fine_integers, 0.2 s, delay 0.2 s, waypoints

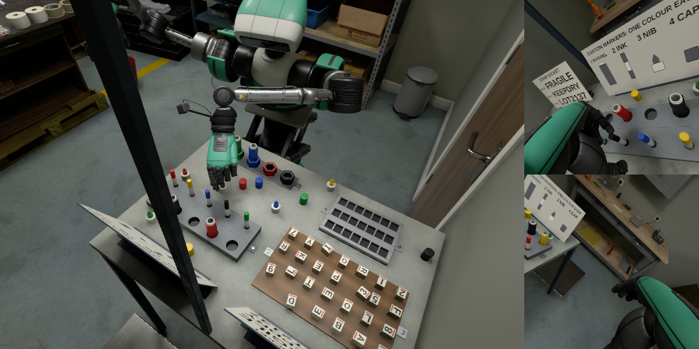R 443 -399 1167, 0 0 -100, 100 0 0, 96, tips 15 -12 123, 21 106 124, 4 106 125, -13 107 122, -28 104 102. L 630 74 1002, -2 1 -100, -92 -39 1, 27, tips 15 -17 125, 15 -76 126, 7 -44 74, -10 -40 66, -21 -40 59. Base. Camera 1084 399 1639, -61 -26 -75, -43 90 3
44344,-39894,116695,22209,22219,-5,9600,1495,-1202,12307,2111,10563,12425,395,10632,12533,-1254,10667,12163,-2815,10435,10223,63024,7378,100154,26195,-17281,-253,2723,1509,-1739,12451,1506,-7557,12567,650,-4365,7385,-1006,-3997,6565,-2112,-3956,5946,0,0,0

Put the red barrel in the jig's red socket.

44329,-39900,116683,22210,22222,-8,9600,1492,-1200,12307,2113,10562,12425,393,10631,12533,-1256,10666,12164,-2816,10434,10224,71642,9822,98388,26176,-17100,-396,2760,1515,-1747,12453,1504,-7547,12565,651,-4369,7399,-1010,-4002,6588,-2080,-3959,5946,-16,30,1
